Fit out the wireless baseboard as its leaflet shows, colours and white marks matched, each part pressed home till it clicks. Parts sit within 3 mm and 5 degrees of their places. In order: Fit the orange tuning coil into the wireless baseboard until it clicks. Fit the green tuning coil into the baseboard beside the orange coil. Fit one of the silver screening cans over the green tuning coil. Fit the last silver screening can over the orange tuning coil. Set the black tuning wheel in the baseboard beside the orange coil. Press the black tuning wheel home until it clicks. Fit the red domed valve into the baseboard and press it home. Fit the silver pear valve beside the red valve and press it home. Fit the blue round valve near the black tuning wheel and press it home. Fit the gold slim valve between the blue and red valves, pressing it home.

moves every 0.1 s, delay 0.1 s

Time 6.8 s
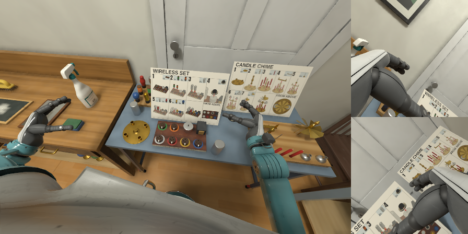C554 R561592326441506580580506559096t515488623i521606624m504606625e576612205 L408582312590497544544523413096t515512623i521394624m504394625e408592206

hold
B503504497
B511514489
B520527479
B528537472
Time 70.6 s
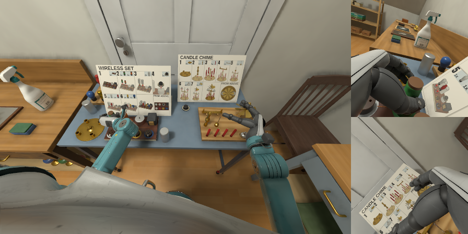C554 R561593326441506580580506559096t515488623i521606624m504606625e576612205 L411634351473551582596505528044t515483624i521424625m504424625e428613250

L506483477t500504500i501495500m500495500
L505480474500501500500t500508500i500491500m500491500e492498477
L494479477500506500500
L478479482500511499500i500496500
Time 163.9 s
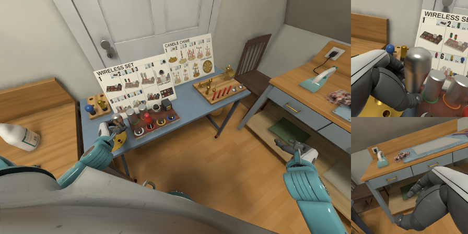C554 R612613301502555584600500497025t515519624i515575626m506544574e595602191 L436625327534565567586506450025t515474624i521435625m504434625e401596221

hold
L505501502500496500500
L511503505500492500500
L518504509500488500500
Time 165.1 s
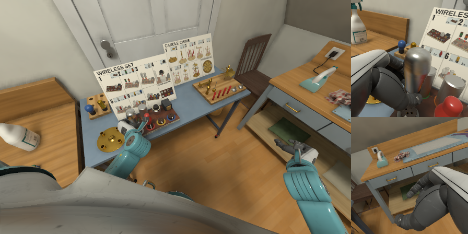C554 R612613301502555584600500497025t515519624i515575626m506544574e595602191 L449628334509566575598507482025t515474624i521435625m504433626e430612234

hold
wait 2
L499500500
hold
hold
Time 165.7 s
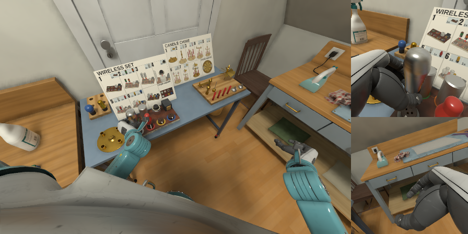C554 R612613301502555584600500497025t515519624i515575626m506544574e595602191 L448628334509566575598506482025t515474624i521435625m504433626e429612234

hold
L500510501e492499504
L500520502500501500500e486498508
L500524502e489499506
L500522501e496500502
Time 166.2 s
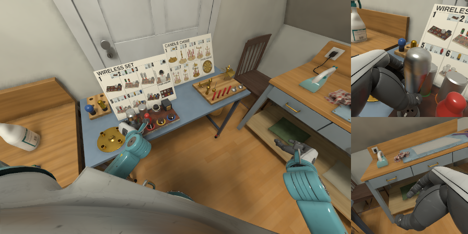C554 R612613301502555584600500497025t515519624i515575626m506544574e595602191 L448633334510566575598507481025t515474624i521435625m504433626e426611236

L500516500
L500510500
L500508500
L500507500499500500500t503479493
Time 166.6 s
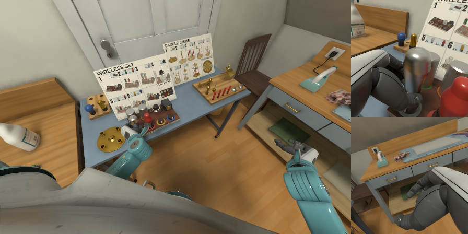C554 R612613301502555584600500497025t515519624i515575626m506544574e595602191 L448639334510566575598507481025t515474624i521435625m504433626e426611236

L500504500
hold
hold
L500504500
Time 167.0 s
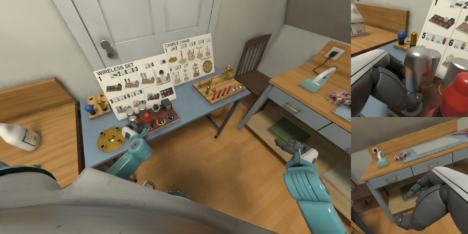C554 R612613301502555584600500497025t515519624i515575626m506544574e595602191 L448640334510566574598506481025t516474624i521434625m504434625e426611236

L500506500500501500500
L500507500
L500508500499501500500t500480494i500515495
hold
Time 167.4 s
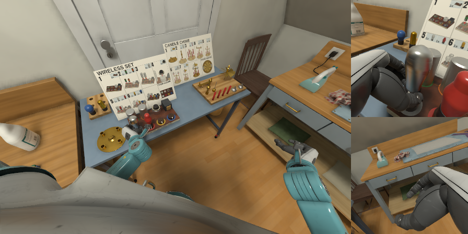C554 R612613301502555584600500497025t515519624i515575626m506544574e595602191 L448641335511566574598507480024t517473624i521434626m504434625e425611236

hold
hold
L500502500t499489498i499507498m500504499
L500499500500499500500t500499500i499500500m500501500
